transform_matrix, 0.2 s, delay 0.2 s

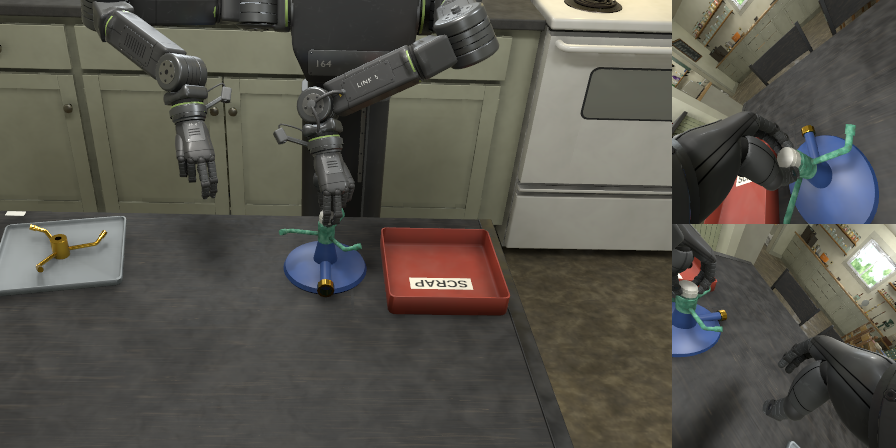R 483 -281 938, 0 0 -100, 95 31 0, 46, tips 13 10 104, 20 68 105, 5 69 105, -8 34 55, -17 33 50. L 484 -60 876, 0 0 -100, -95 -31 0, 21, tips 12 -22 104, 20 -56 105, 5 -56 105, -9 -36 47, -18 -35 43. Base. Camera 1593 -94 1608, -83 4 -56, 2 100 4
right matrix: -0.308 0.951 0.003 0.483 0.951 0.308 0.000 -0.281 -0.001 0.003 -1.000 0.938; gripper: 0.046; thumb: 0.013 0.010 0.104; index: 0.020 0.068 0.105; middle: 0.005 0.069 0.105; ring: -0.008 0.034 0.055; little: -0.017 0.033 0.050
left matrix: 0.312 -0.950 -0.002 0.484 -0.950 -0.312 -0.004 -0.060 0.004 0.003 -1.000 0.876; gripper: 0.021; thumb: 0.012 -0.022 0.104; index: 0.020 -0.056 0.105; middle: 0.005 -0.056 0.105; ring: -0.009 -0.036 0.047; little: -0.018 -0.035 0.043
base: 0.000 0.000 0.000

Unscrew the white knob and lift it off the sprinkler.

right matrix: -0.309 0.951 0.004 0.483 0.951 0.309 0.000 -0.280 -0.001 0.003 -1.000 0.939; index: 0.020 0.067 0.106; ring: -0.008 0.034 0.056
left matrix: -0.411 -0.911 -0.001 0.484 -0.911 0.411 0.001 -0.059 -0.001 0.001 -1.000 0.877; gripper: 0.027; thumb: 0.011 -0.020 0.104; index: 0.020 -0.060 0.105; middle: 0.005 -0.060 0.105; little: -0.018 -0.034 0.044
